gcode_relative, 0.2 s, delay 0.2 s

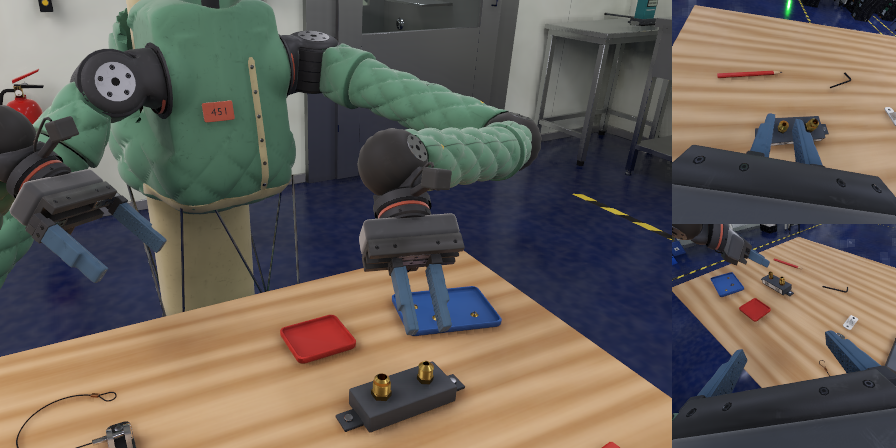R 675 -399 129, 71 44 -55, 63 -75 21, 110. L 928 -154 85, 73 -34 -59, -42 -91 0, 26. Camera 1303 -539 461, -74 51 -44, 57 82 1

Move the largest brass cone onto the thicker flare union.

T2 G91 G1 X4.6 Y-3.2 Z-9.1
